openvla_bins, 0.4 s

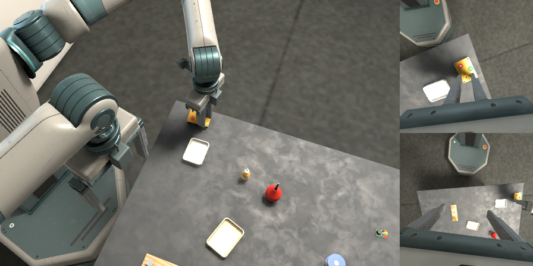R -159 91 705, 0 50 87, 55 -72 42, 128. L 15 -45 1082, 0 50 87, 55 -73 41, 27. Camera 946, 0 -50 -87

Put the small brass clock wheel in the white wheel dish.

128 128 128 128 128 128 255 127 129 128 128 128 128 38
